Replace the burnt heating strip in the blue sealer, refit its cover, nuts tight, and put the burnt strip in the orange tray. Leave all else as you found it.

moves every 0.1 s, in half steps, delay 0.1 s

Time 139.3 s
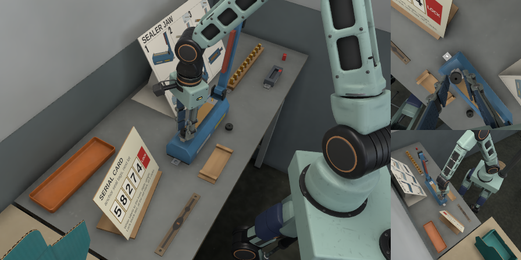C546 R508684423500600500433500574034e564549404

R500502500500390500500
R500502500500390500500
R501500498498392499500e527518537
R500500500498400499484
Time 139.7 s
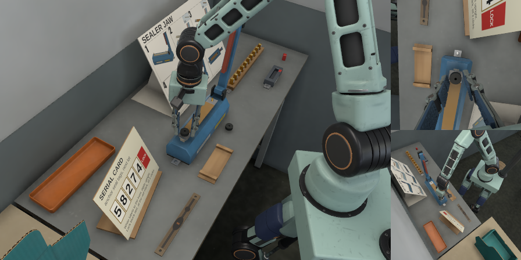C546 R508684423500600500400500499034e568551410

R499500502500440500500
R498500499500488500500
R501500498500544500500
R501500498500588500500
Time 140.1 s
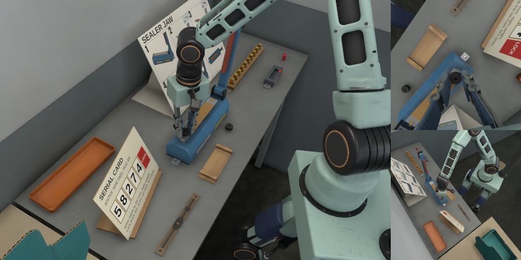C546 R507684423500600500411500455025e571554415

R501500498500608500500
R501500498502610501490
R501500498502612501500
R500500500500610500500
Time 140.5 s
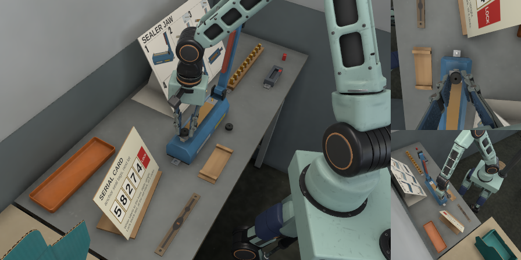C546 R508684423500600500404500527025e567550408

R500500500500608500500e482490476
R500500500502610501500
R500500500502610501500
R500500500502610501500
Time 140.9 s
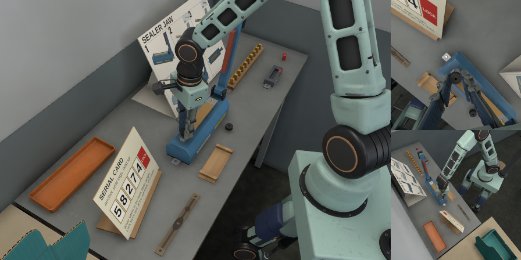C546 R508684423500600500456500590025e562548402

R500500500502608501500
R500498500502610501500
R499498502501608498500
R499498502501608498500
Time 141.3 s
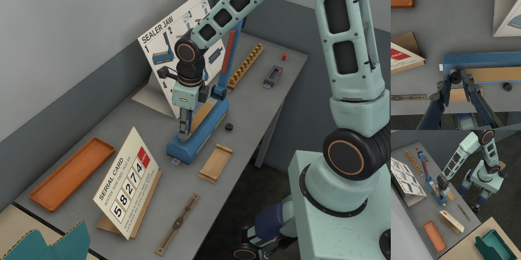C546 R508684423499600500538501593025e557546395

R499498502503610499500
R499498502503608499500e484498477
R499498502503610499500
R501498503503608499500
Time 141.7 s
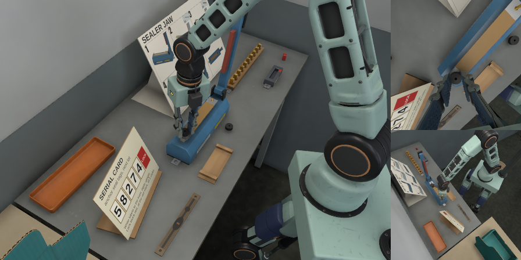C546 R507684422500600500594500534025e553546390

R501498503503610499500
R501498503502610501500
R501498503502608501500
R502498501503610499500
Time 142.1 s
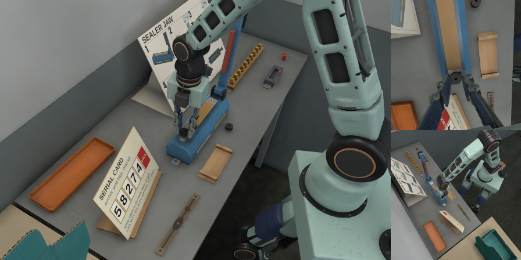C546 R507684422500600500589500454025e549546385

R502498501503610499500
R502498501503612499500
R502498501502610501500e483504478
R502498501502600501500
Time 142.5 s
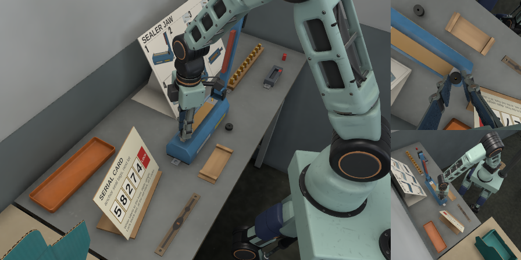C546 R507684423500600499524499403025e544547379

R502498501501564498500
hold
hold
hold
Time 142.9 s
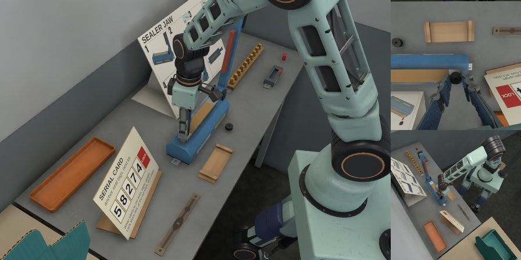C546 R507684423500600499476499403025e541548376

R502498501503500499510
R502498501502492501509
R503498499500452500500
R501500498499410497500
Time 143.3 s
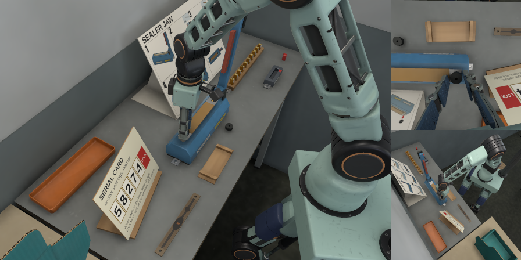C546 R508684423500600500482500402034e542548376

R500502500501392498500
R500500500500390500500
R500500500498390499500
R500500500498392499500
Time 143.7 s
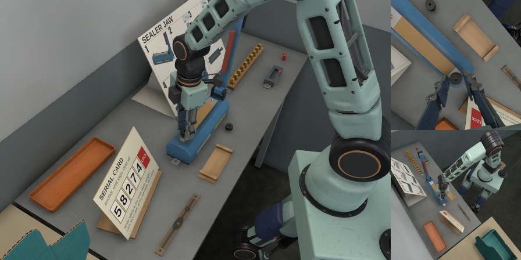C546 R508684423500600500559500420034e545547381

R498500499500390500500
R500500500500392500500e527496529
R500500500498392499500
R500500500498390499500
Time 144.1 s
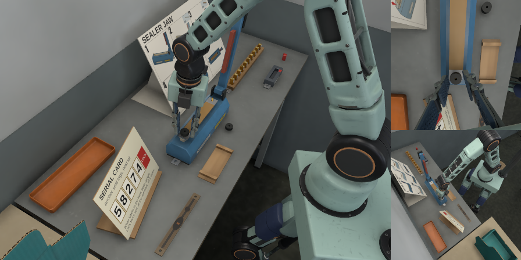C546 R508684423500600501599500490034e550546386

R500500500498390499500
R500500500498390499500
R500500500498390499500
R500500500500388500500
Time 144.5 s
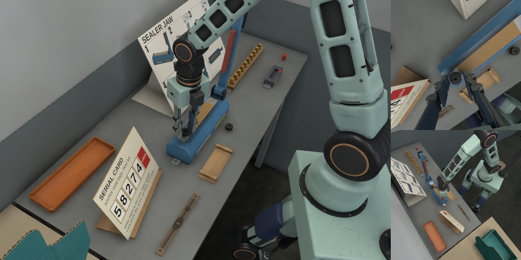C546 R507684423500600500575500567034e554546392

R500500500500390500500
R501500498498392499500
R500500500498390499500
R500500500500390500500
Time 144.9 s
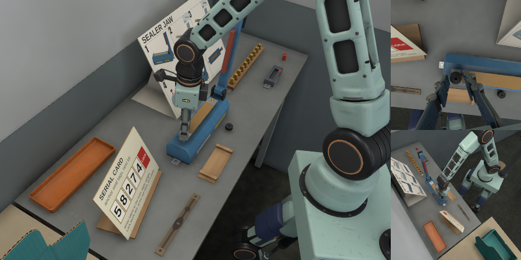C546 R508684423500600500500500600034e559547397

R500500500500390500500e527510534
R500500500498390499500
R500500500498390499500
R500500500500392500500
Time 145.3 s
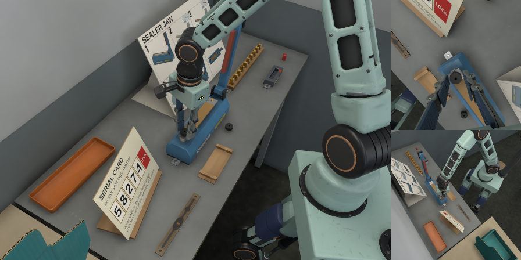C546 R507684423500600500426500567034e564549404

R501502498500390500500
R500502500498392499500
R500500500498392499500
R499500502500398500484
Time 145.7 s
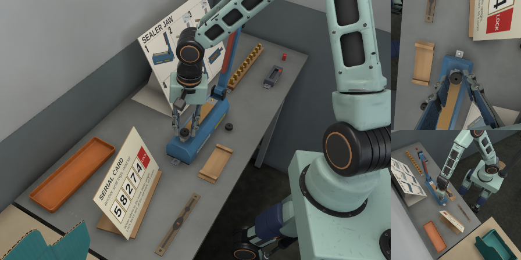C546 R508684423500600500401500490034e568551410

R500500500500436500500
R500500500500488500500
R498500499500544500500
R501500498500588500500
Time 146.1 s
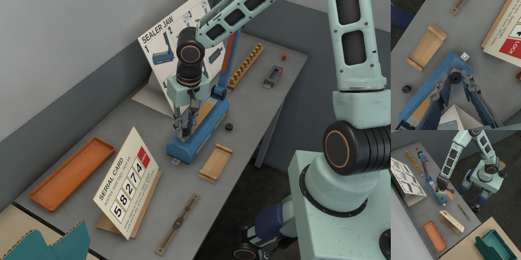C546 R507684423500600500409500459025e571554414

R500500500500606500500
R500500500500612500500e481486473
R500500500502612501490
R500500500502610501500
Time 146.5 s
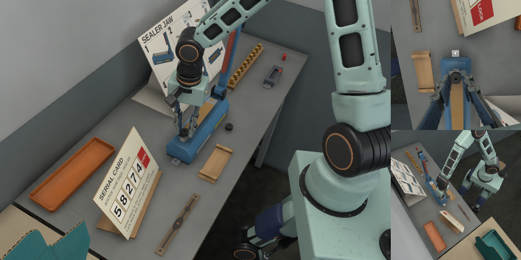C546 R507684423500600499407500537024e567550408

R500500500502610501500
R500500500502610501500
R500500500502610501500
R500500500502608501500
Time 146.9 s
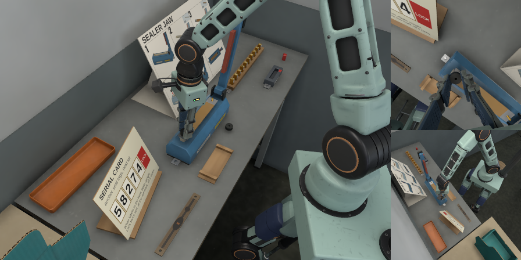C546 R508684423500600499465500594024e562548402

R500500500502610501500
R500500500502608501500
R500500500503610499500
R500500500501608498500e483498478
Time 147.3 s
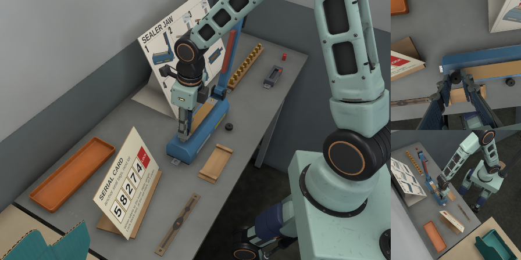C546 R508684423499600500546501589024e557546395

R500500500501610498500
R500500500502610501500
R502500501502608501500
R502500501501610498500
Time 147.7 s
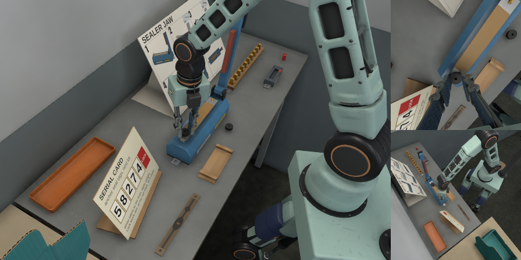C546 R507684422500600500597500525024e553546390

R502500501501610498500
R502498501500610500500
R502498501501610498500
R502498501503610499500
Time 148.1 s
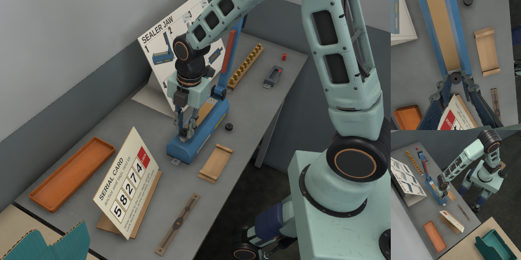C546 R507684422500600499583500444024e549546385

R502498501503608499500e483502478
R502498501500608500500
R502498501500610500500
R502498501501600498500
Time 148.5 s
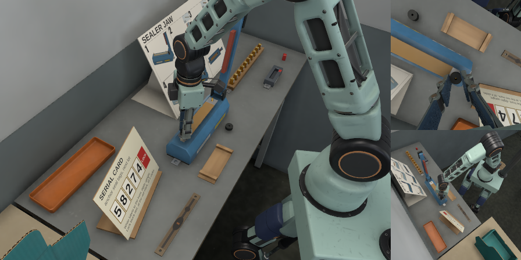C546 R507684423500600499514499401024e545547380

R502498501501564498500
hold
hold
R502498501501500498500
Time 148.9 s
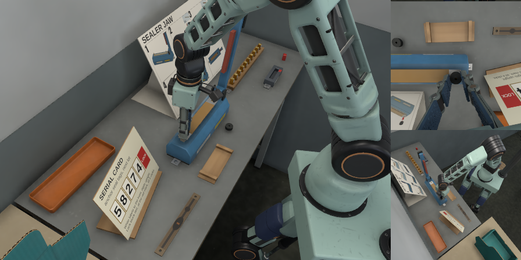C546 R507684423500600499476499403024e542548376

hold
hold
R502498501500498500510
R502498501500490500500
R502498501500452500500
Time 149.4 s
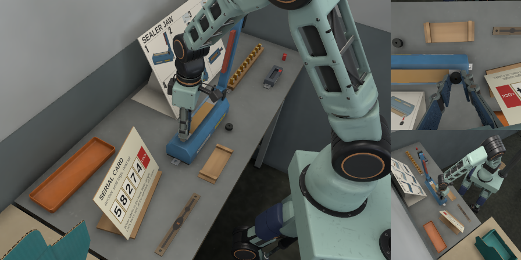C546 R507684423500600499476499403024e541548376

R500500500500410500500
R500502500501394498500
R501500498501390498500
R498500499498390499500
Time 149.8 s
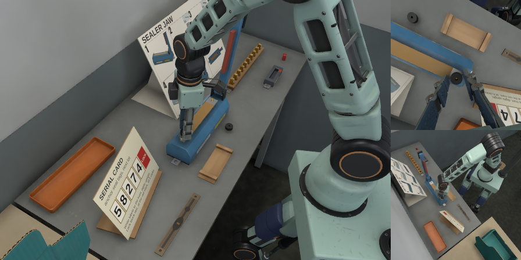C546 R508684423500600500531500405034e544547379

R500500500498390499500
R500500500500390500500
R500500500499390502500e526496531
R500500500498390499500
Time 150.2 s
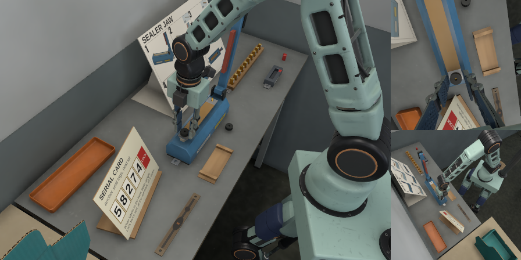C546 R507684423500600501592500460034e549546384

R500500500498390499500
R498500499498390499500
R500500500500392500500
R500502500500390500500
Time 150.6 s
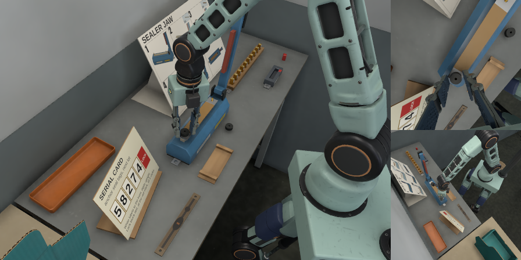C546 R507684423500600500591500540034e553546390

R501502498498392499500
R500500500498392499500e524506530
R502500501500390500500
R502500501500392500500
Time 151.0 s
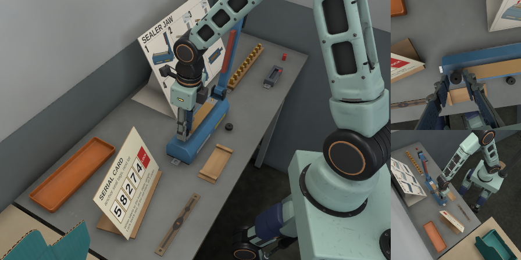C546 R507684423500600500530500595034e558547396

R498500499500392500500
R497500501498390499500
R500500500498392499500
R500502500500390500500e527512534
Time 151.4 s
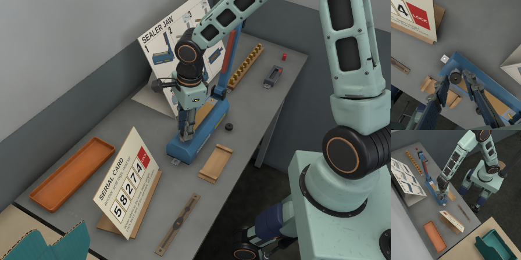C546 R507684423500600500450500587034e562548402

R500500500500392500500
R503500499498390499500
R500500500500392500500
R500502500500392500500
